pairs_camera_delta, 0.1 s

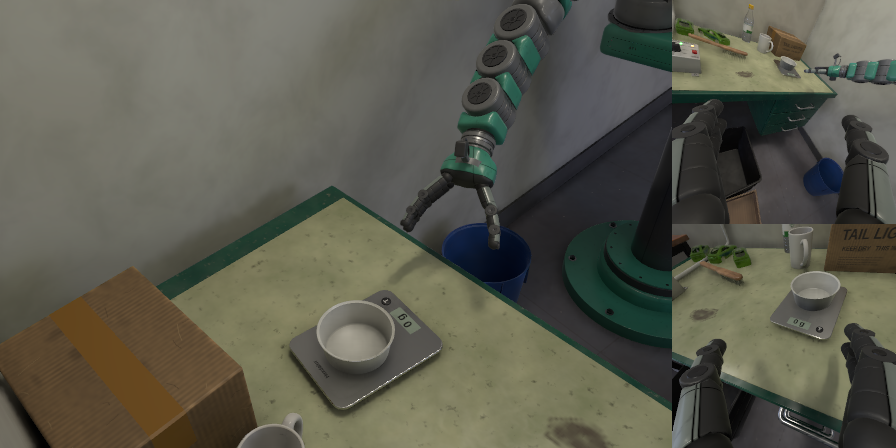R 190 11 1014, -34 90 -26, -88 -21 42, 126, tips 0 -75 146, 12 74 147, -12 74 147. L 762 -37 852, -93 33 16, -21 -84 49, 126, tips 0 75 145, 12 -74 147, -12 -74 147. Camera 803, -6 -76 -65

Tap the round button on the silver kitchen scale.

done
